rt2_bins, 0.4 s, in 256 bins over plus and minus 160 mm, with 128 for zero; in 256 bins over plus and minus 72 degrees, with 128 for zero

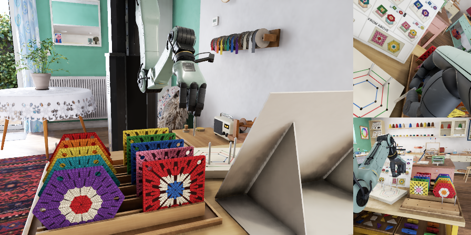R 555 -53 157, 0 -1 -100, 94 -35 0, 0, tips 22 44 128, 25 66 131, 8 52 85, -13 49 76. Camera 1164 -453 304, -85 48 -20, 49 87 2

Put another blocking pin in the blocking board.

0 131 135 94 128 128 128 255 128 128 128 128 128 128 128 128 128 128 128 128
